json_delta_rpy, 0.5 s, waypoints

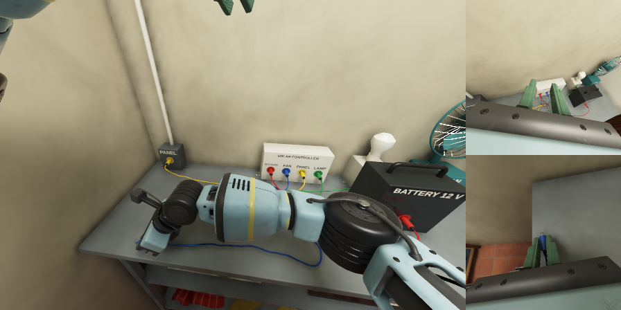R 405 273 877, -8 66 -75, 99 12 -1, 13. L 551 47 1363, 78 -38 -49, -43 -90 0, 28. Base. Camera 215 11 1294, 83 10 -55, 12 -99 0

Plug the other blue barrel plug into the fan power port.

{"right": {"position": {"x": 11.1, "y": -160.7, "z": 79.1}, "rotation": {"roll": -0.3, "pitch": -0.2, "yaw": -5.8}, "grip": 0.00}, "left": {"position": {"x": -0.2, "y": -0.6, "z": 0.2}}, "base": {"forward": 0.1, "left": -0.1, "turn_left": 0.0}}
